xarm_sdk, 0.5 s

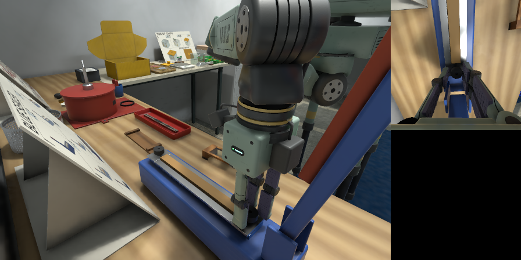R 767 140 908, 0 0 -100, -100 1 0, 29. Base. Camera 979 268 1161, -57 -69 -46, -77 64 0
arm.set_servo_cartesian([767.2, 140.4, 908.3, 179.9, 0.3, -90.6])
arm.set_gripper_position(207)
base.move(0.0, 0.0, 0.0)

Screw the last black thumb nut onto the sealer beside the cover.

arm.set_servo_cartesian([766.4, 141.1, 908.7, 180.1, -0.1, -23.2])
arm.set_gripper_position(217)
base.move(0.1, -0.1, 0.0)
